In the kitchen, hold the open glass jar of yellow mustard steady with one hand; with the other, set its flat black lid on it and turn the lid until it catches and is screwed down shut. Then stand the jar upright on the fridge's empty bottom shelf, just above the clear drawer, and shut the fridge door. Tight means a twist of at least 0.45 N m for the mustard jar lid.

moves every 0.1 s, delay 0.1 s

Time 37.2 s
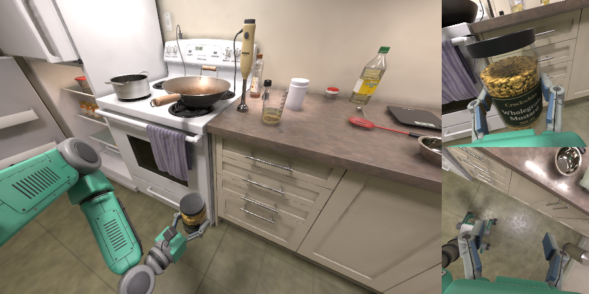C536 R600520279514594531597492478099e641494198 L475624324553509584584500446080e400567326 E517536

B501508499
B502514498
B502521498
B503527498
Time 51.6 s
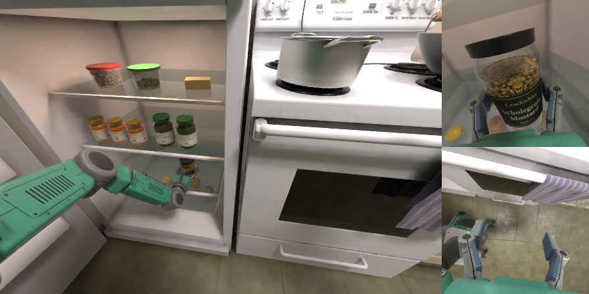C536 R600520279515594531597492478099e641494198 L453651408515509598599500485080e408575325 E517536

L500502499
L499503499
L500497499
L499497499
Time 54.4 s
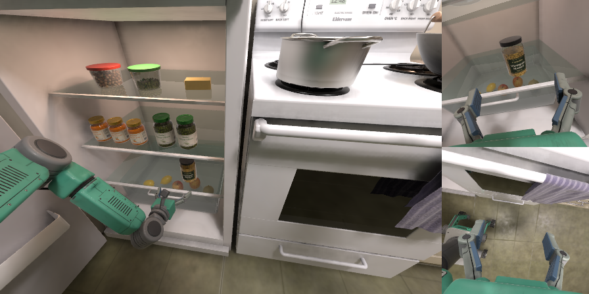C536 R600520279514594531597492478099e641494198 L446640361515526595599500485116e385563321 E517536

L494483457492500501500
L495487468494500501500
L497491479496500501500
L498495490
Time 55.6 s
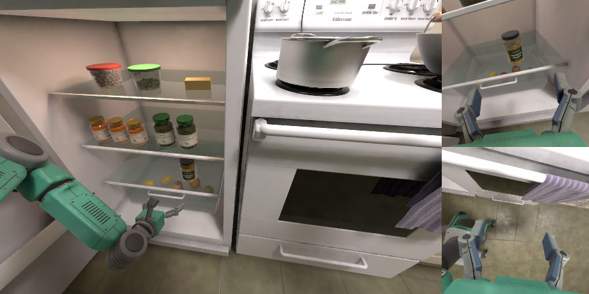C536 R600520279515594531597492478099e641494198 L444634344514537592599500485116e376558317 E517536

hold
B498500501
B492499503
B483498506
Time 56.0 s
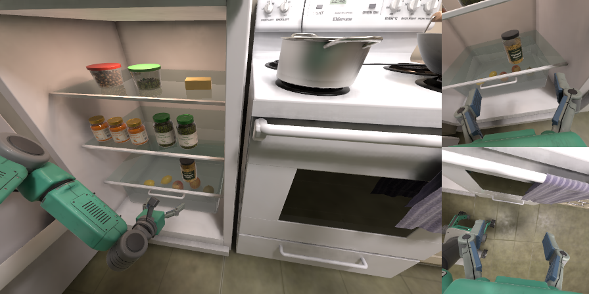C536 R600520279514594531597492478099e641494198 L444634344514537592599500485116e376558317 E517536

B472496509
B462495513
B453493516
B446492519
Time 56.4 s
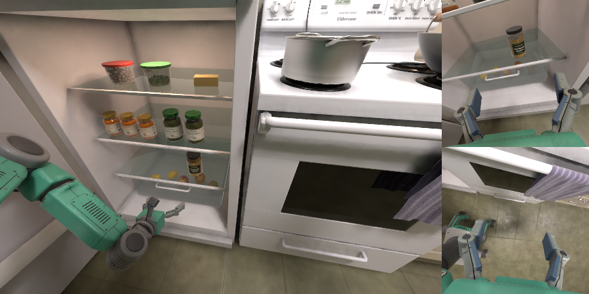C536 R600520279515594531597492478099e641494198 L444634344514537592599500485116e376558317 E517536

B440491521
B434491523
L500498499 B430490524
B428490525
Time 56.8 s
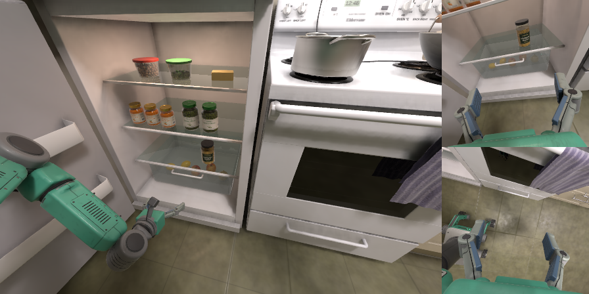C536 R600520279515594531597492478099e642494200 L444634344514537592599500485116e378558322 E517536

B428489525
B429489525
B430490524
B434491523
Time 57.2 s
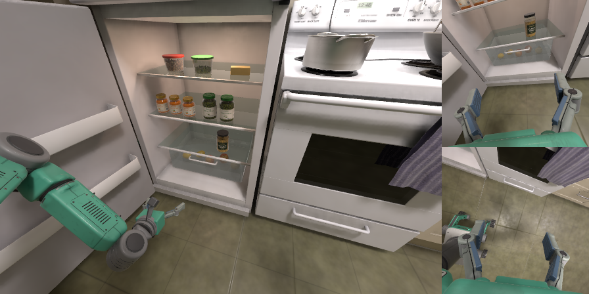C536 R600520279515594531597492478099e642494200 L444634344514537592599500485116e378558322 E517536

B439491521
B446492519
B454493516
B462495513
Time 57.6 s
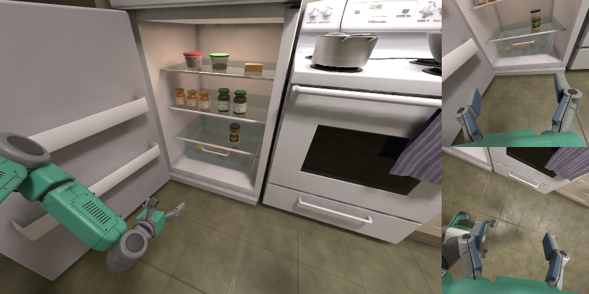C536 R600520279515594531597492478099e642494200 L444634344514537592599500485116e377558321 E517536

B471496510
B482498507
B492499503
hold
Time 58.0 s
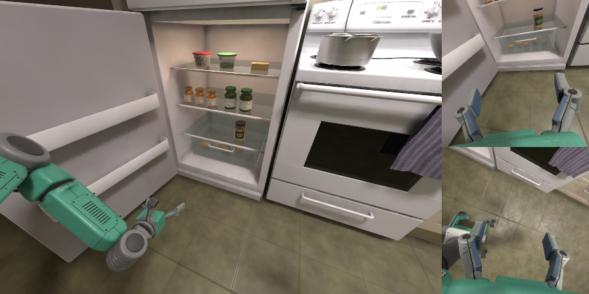C536 R600520279515594531597492478099e641494199 L444634344514537592599500485116e377558318 E517536

hold
hold
hold
hold
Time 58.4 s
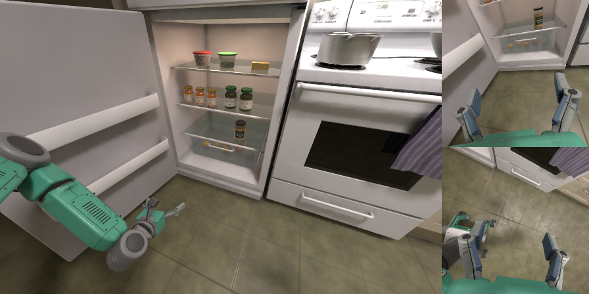C536 R600520279515594531597492478099e641494198 L444634344514537592599500485116e376558317 E517536

R500496499e500497501 L500495500e500497500
R500491499e500493501 L500491500e500493500
R499487499e500488501 L500487499e501488500
R499484499e500484501 L499484499e501485501
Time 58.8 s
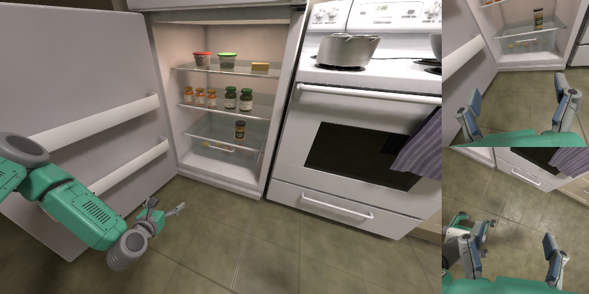C536 R600519279515594531597492478099e641494198 L444634344514537592599500485116e376559317 E517536

R499480499e500480501 L500480499e501481500
R500476499e500477501 L500476500e500478500
R500473499e499475501 L500473500e500475500
R500470499e498475501 L500470500e498474500
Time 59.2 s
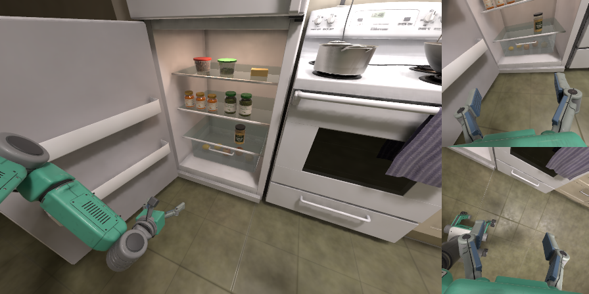C536 R600519279514594531597492478099e641495198 L444634344514537592599500485116e376559317 E517536

R500473499e499477501 L500473499e499476500
R499476499e500478501 L499477499e500478500
R500478500e500478501 L499478499e501479500
R500477499e500478501 L500477499e500479500
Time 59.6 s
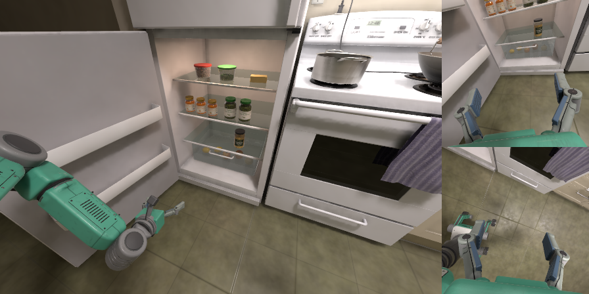C536 R600518279514594531597492478099e641494198 L443632344514537592599500485116e376558317 E517536

R499477499e500478501 L500476499e500478500
R499476499e500478501 L500476500e500478500
R500477499e500478501 L500477500e501478501
R500478499e500478501 L500478499e501479501
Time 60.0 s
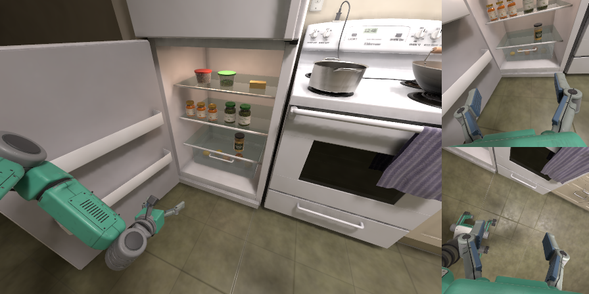C536 R600518279514594531597492478099e641494198 L444632344514537592599500485116e375558317 E517536

R500477499e500478501 L500477499e501478500
R499477499e500478501 L500477499e500478500
R499477499e500478501 L499477500e501478500
R499477499e500478501 L499476500e500478500
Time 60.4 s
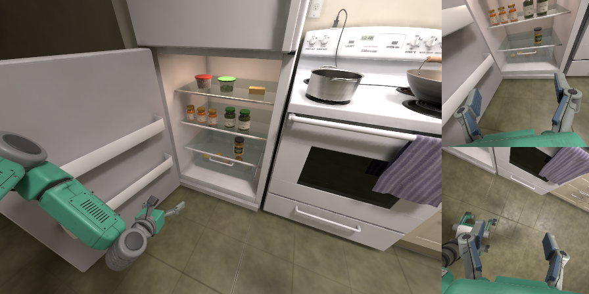C536 R600518279514594531597492478099e641494198 L444632344514537592599500485116e376558317 E517536

R500477499e500478501 L500477500e500478500
R500475499e500477501 L500476499e501478500
R500476499e500477501 L500477499e501478501
R499476499e500477501 L500476499e501477501
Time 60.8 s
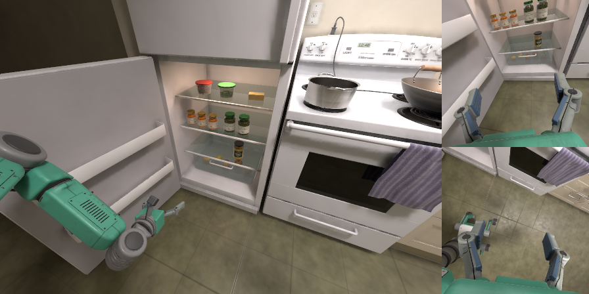C536 R600518279514594531597492478099e641494198 L444632344514537592599500485116e375558317 E517536

R499478499e500478501 L500477499e501478501
R499477499e500478501 L499476499e500478500
R500477499e500478501 L499477499e500478500
R500476499e500477501 L500476500e500478500
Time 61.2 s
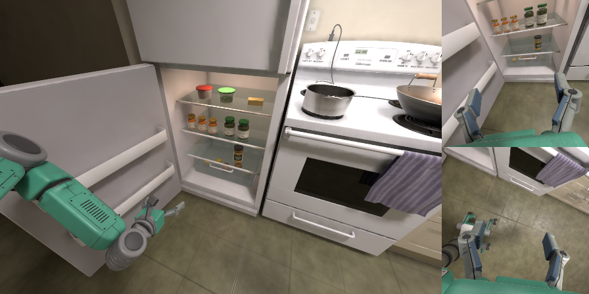C536 R600518279514594531597492478099e641494198 L443632344514537592599500485116e375558317 E517536

R500477499e500478501 L500477500e501478501
R499478499e500479501 L500478499e501479501
R499479498e500480501 L499479499e501480501
R499478498e500479501 L500478499e500480500
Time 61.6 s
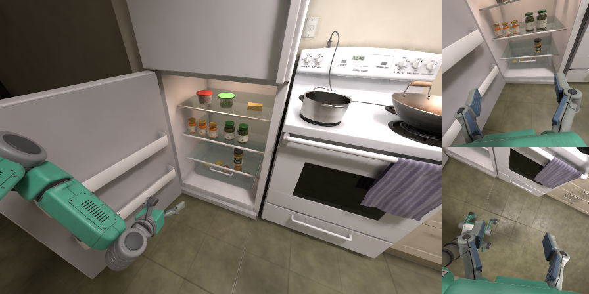C536 R600518279514594531597492478099e641494198 L444632344514537592599500485116e376558317 E517536

R500477499e500478501 L500477500e500478500
R500476499e500477501 L500476499e501477500
R500476499e500477501 L499476499e501477501
R499478499e500478501 L500478499e501479501
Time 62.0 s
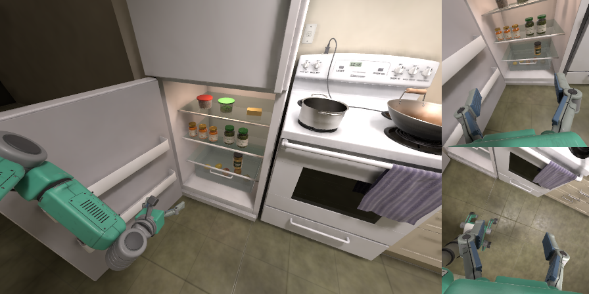C536 R600518279514594531597492478099e641494198 L444632344514537592599500485116e375558317 E517536

R499481499e501480502 L500481499e502481501
R499485499e502483502 L500485499e503484501
R500489499e501489501 L499489500e502488500
Re500494501 L500494500
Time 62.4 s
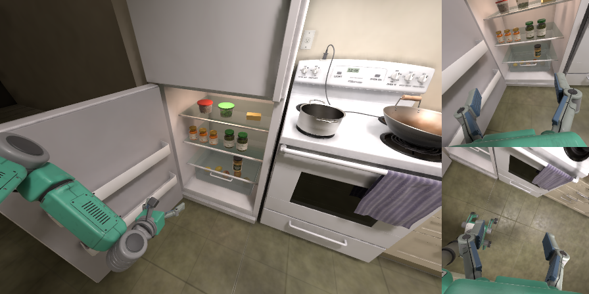C536 R599520279514594531597492478099e641495198 L444634344514537592599500485116e376559317 E517536

hold
hold
hold
E508498
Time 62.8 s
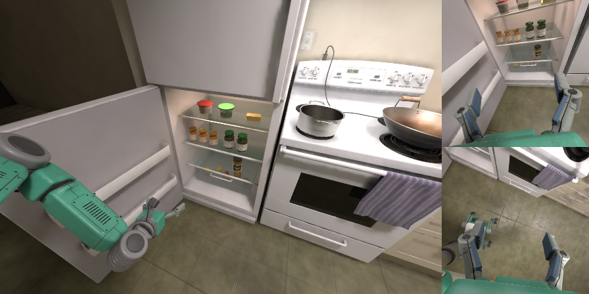C536 R600520279514594531597492478099e641494198 L444634344514537592599500485116e377558317 E517536

E532495
E565491
L499498499 E592487
E600486
